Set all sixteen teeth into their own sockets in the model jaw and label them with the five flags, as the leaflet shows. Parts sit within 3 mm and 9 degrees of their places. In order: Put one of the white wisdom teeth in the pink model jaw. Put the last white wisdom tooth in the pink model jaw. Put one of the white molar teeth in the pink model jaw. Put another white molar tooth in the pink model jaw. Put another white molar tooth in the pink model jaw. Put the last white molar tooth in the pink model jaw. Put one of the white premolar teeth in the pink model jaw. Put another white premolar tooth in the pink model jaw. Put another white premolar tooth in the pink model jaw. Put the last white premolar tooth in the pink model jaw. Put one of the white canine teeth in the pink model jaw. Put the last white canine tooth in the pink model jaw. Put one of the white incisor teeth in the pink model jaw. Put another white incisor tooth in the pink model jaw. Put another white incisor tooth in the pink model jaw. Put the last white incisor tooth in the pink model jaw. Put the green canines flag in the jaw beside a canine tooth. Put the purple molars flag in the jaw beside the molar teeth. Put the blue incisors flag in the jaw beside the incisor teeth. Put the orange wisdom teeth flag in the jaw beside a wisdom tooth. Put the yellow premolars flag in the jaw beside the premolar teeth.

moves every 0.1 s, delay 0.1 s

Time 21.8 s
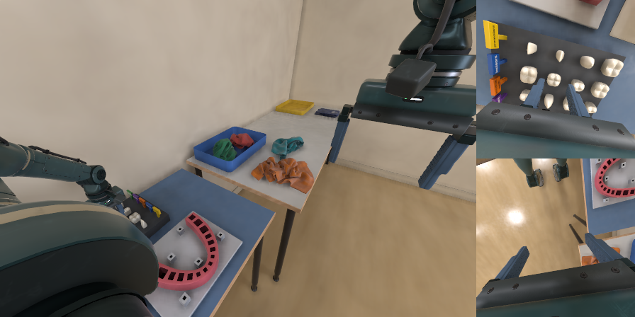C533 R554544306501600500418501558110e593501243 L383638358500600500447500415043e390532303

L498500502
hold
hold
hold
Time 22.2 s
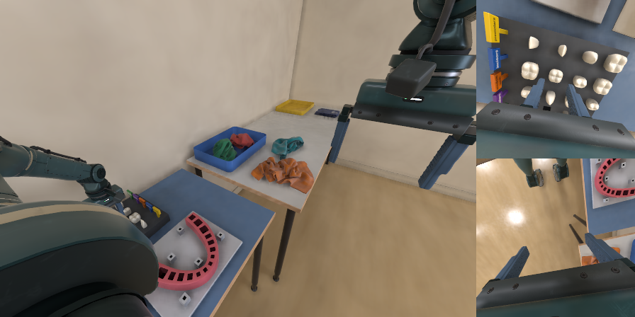C533 R554544306501600500418501558110e593502243 L382638360499600500447500415043e391533304

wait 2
L500510500500501499506
L500521500
L500526500
L499525500
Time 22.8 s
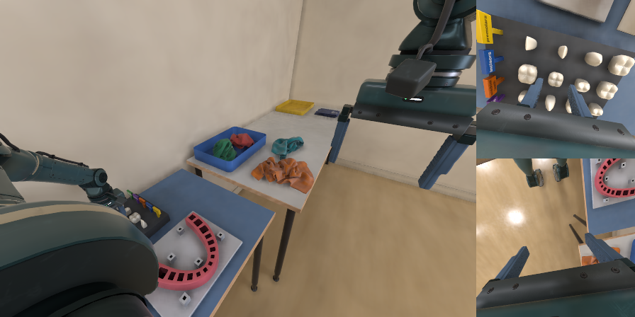C533 R554544306501600500418501558110e593502243 L382644360500600500446500416049e391537305

L500520500
L500514500
L500508500
hold
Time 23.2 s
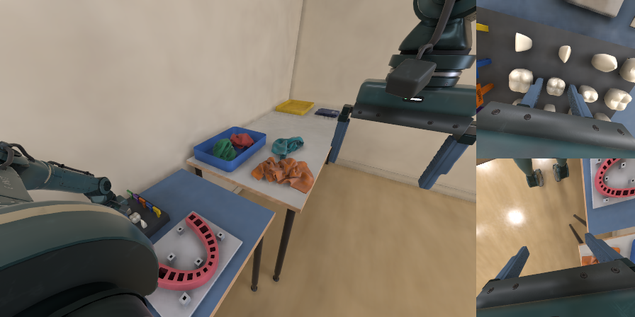C533 R554544306501600500418501558110e593502243 L382652359500600500446500416049e392543308

hold
hold
L500500500500500500480
hold
hold
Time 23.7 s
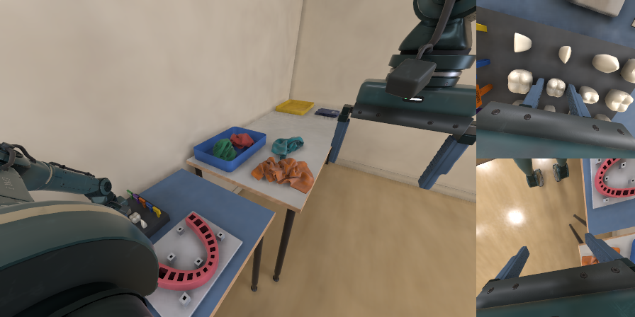C533 R554544306501600500418501558110e593502243 L382652360500600500446500416041e392544308

hold
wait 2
L500495500
L500488500
L500479500
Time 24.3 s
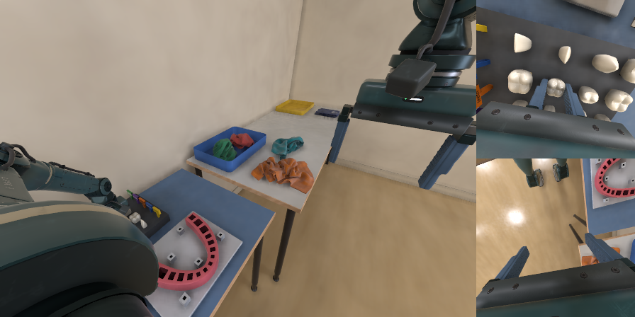C533 R554544306501600500418501558110e593501243 L382652359500600500446500416032e392543308

L500471500
L502468501
L505469501500501500500
L511474503
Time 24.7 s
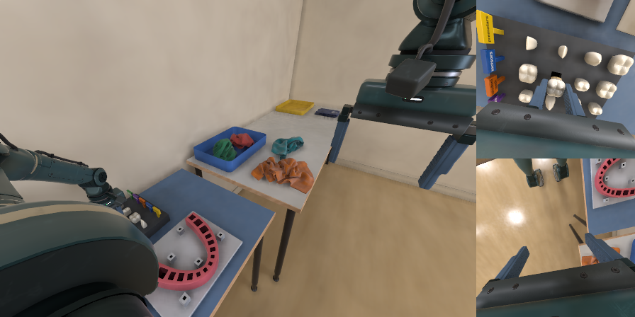C533 R554544306501600500418501558110e593502243 L383640360500600500446500416032e391535304

L517479504499501500500
L524485505
L530490507500501500500
L537495508500502500500
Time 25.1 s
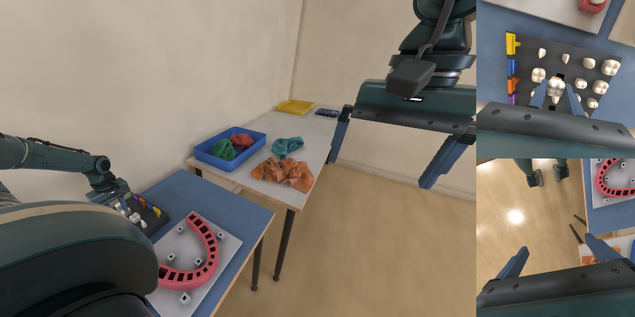C533 R554544306501600500418501558110e593502243 L390630361500600500445500416032e391529302

L543499510500502499500
L547500511500502499500
L549500511500502500500
L549500511500502500500
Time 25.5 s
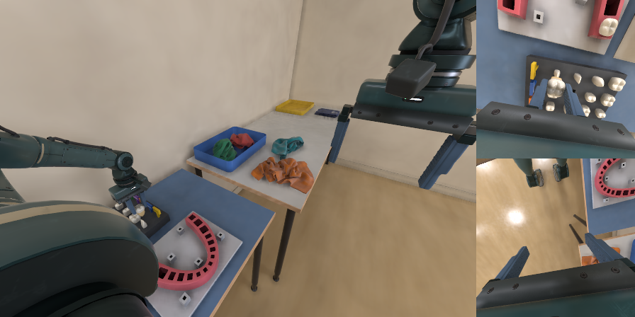C533 R554544306501600500418501558110e593501243 L408629365500600500443500418032e392533305

L549500511500502500500
L548500511500502500500
L548500511500502500500
L543502511500502500500
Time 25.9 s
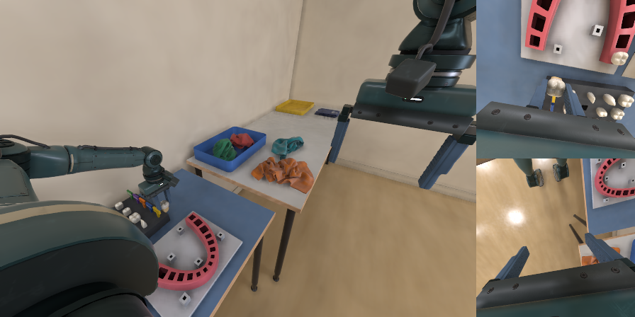C533 R554544306501600500418501558110e593501243 L430629370500600500440500420032e394545311

L536506509500502500500
L527512506
L519518504501501500500
L512518502
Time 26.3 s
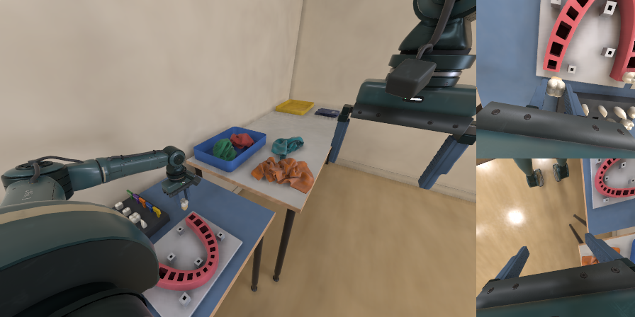C533 R554544306501600500418501558110e593501243 L446632374500600500439499421032e401560316

L505515501
L501510500
L500505500
L500502500
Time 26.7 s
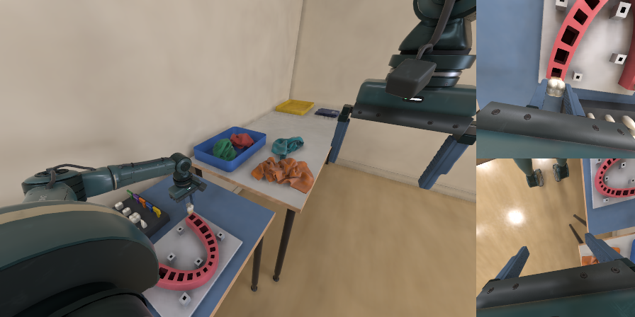C533 R554544306501600500418501558110e593501243 L449638375500600500438500422032e404565318

hold
hold
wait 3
L502503498
L505507496
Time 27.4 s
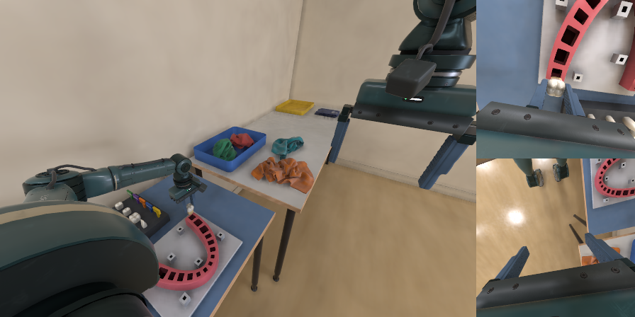C533 R554544306501600500418501558110e593502243 L449639375500600500438500422032e404565318

L504511496
L502513498
L501515499
L500515500
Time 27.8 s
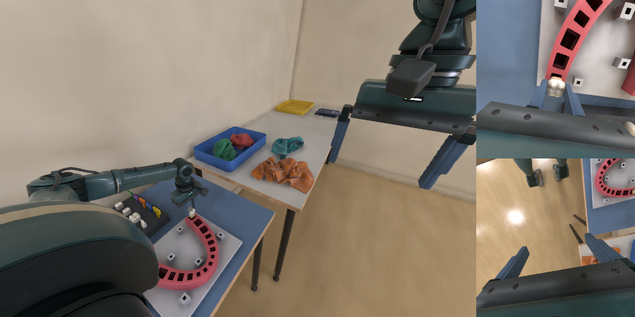C533 R554544306501600500418501558110e593502243 L450643374500600500438500422032e405567318

L500514500
L500512500
L500507500
hold
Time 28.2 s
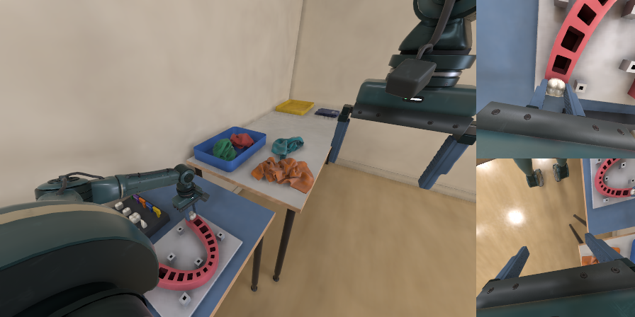C533 R554544306501600500418501558110e593502243 L450649373500600500438500422032e406570318

hold
L500501500500500500511
hold
hold
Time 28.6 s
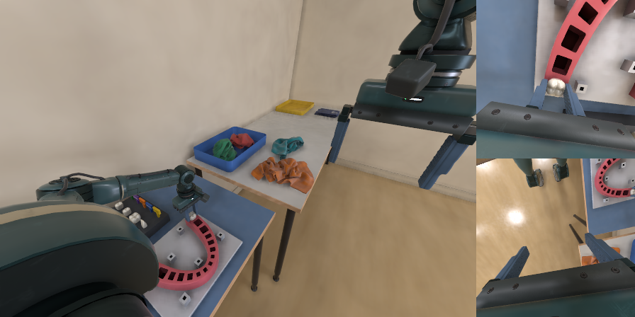C533 R554544306501600500418501558110e593501243 L450650374500600500438500422037e406571318

hold
L500495500
L500487500
L500480500500501500500
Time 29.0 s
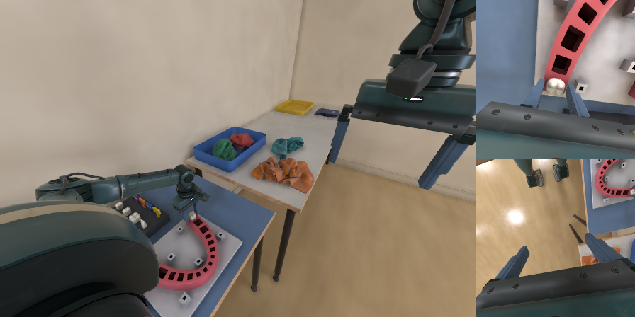C533 R554544306501600500418501558110e593502243 L450649373500600500438500422043e406570318

L498477500499502500500
L495480499499505499500
L491487498499511498500
L488492496498515498500
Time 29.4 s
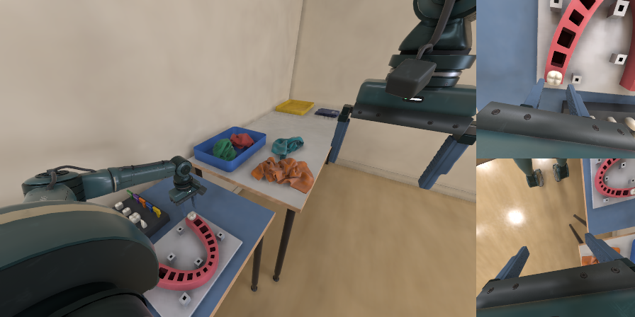C533 R554544306501600500418501558110e593502243 L449640373501600500433500426043e403566317

L485495496498517498500
L483496496498518498500
L482498495497518499500
L482499495497518499500
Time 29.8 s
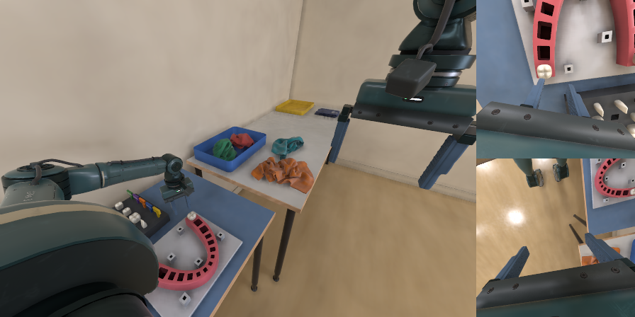C533 R554544306501600500418501558110e593502243 L442638371503600496416500446043e400560315

L482500495497518499500
L483499495497518499500
L482499495497518499500
L482500495497518499500
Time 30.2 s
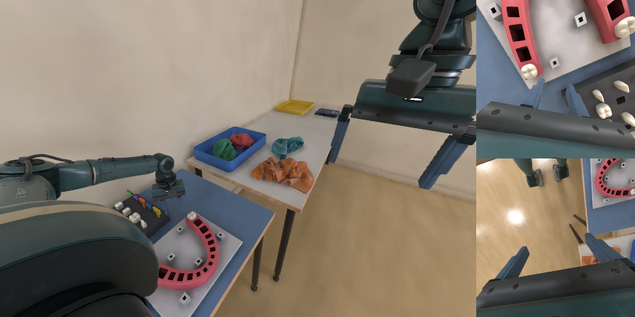C533 R554544306501600500418501558110e593502243 L434637369502600491404500471043e398556314

L482500495497518499500
L482500495497518499500
L482500495497518500500
L482500495498518500500
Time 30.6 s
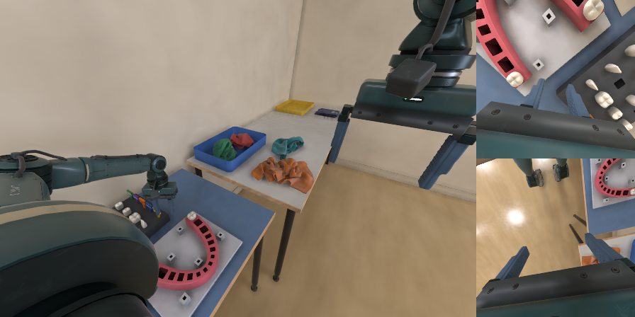C533 R554544306501600500418501558110e593502243 L426637367501599486400500498043e396553313

L481500495498518500500
L481500496497518501500
L481500496497518501500
L482500496497518501500
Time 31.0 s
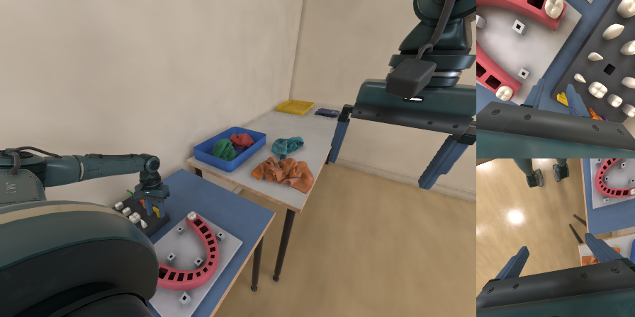C533 R554544306501600500418501558110e593502243 L418637365496598483403500526043e395550312

L481500496497518501500
L481500495498518501500
L481500495498518501500
L482500496498518502500
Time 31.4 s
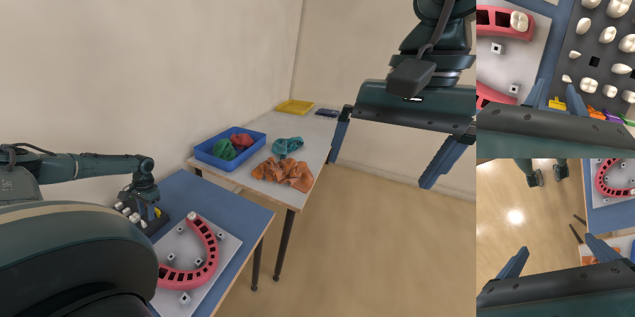C533 R554544306501600500418501558110e593502243 L410637363489598481414500551043e395548311

L481500497498518502500
L481499496498518502500
L480499496498518502500
L481500496498518502500
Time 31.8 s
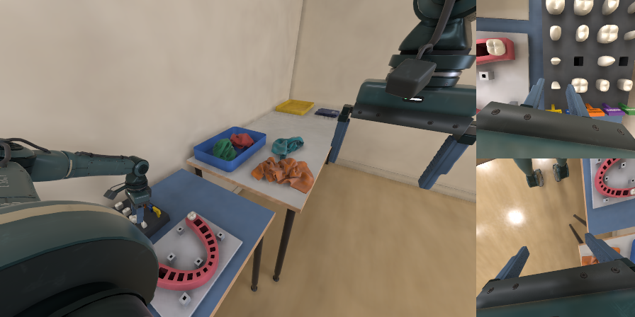C533 R554544306501600500418501558110e593502243 L401637361481597482432500573043e394544310

L482501497498518502500
L481500497498518503500
L481499497499518503500
L481499496499518503500
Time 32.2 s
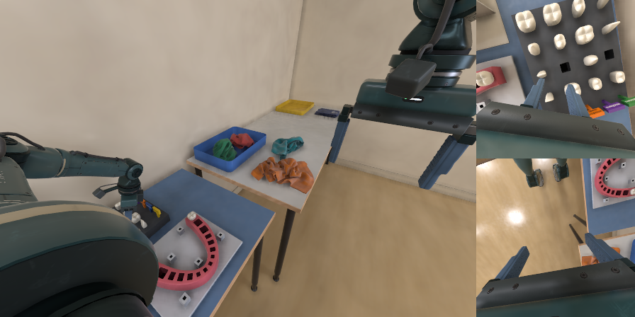C533 R554544306501600500418501558110e593502243 L393637360473595486455500589043e393540309

L481500497499518502500e497491494
L481500498499518502500e498491495
L481500498500518503500e499489496
L481499497500518503500
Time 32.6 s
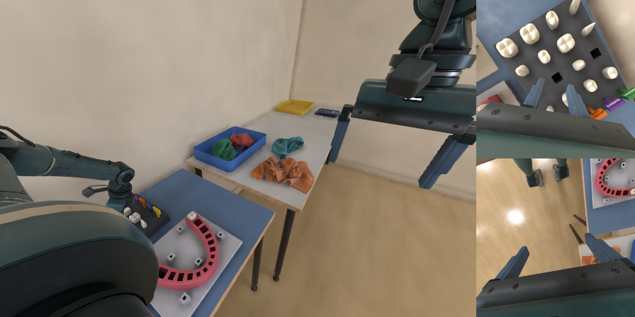C533 R554543306501600500418501558110e593501243 L385637359466594493481500598043e393536308

L482499497500518503500
L481500497500518503500
L482500498500518503500
L482499498500518503500
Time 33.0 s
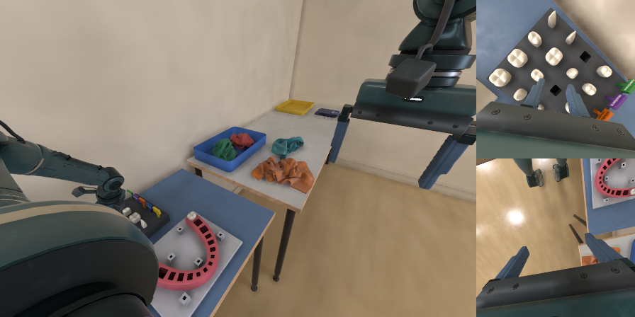C533 R554544306501600500418501558110e593501243 L376637357461592503509500600043e393531306

L482500498501518502500
L482500498501517502500
L483499498501517503500
L483499498501517503500
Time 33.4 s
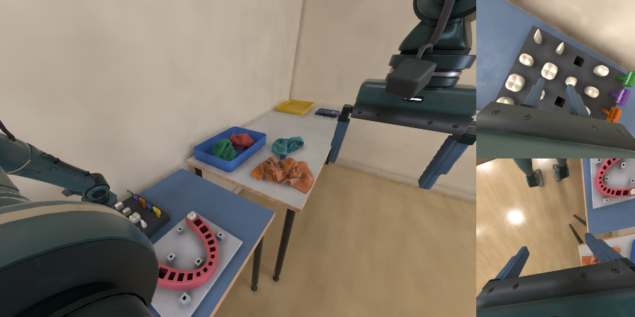C533 R554544306501600500418501558110e593502243 L369637356460590515535500594043e393526305

L485500498501516502500
L486500498501512501500
L488500498
L491500499
